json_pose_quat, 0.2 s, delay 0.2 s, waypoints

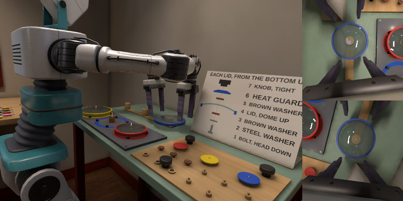R 539 -321 61, -1 2 -100, 99 11 -1, 85. L 519 -145 59, 2 -17 -98, -99 -11 0, 85. Base. Camera -190 -850 308, 67 71 -19, 73 -68 4
{"right": {"position": [0.539, -0.321, 0.061], "rotation": [0.010, -0.666, -0.746, -0.002], "gripper": 0.085}, "left": {"position": [0.519, -0.145, 0.059], "rotation": [0.059, 0.742, -0.665, 0.065], "gripper": 0.085}, "base": [0.000, 0.000, 0.000]}

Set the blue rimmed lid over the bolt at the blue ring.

{"right": {"position": [0.539, -0.321, 0.057], "rotation": [0.009, -0.666, -0.746, -0.003]}, "left": {"position": [0.519, -0.145, 0.053], "rotation": [0.059, 0.742, -0.664, 0.066]}}
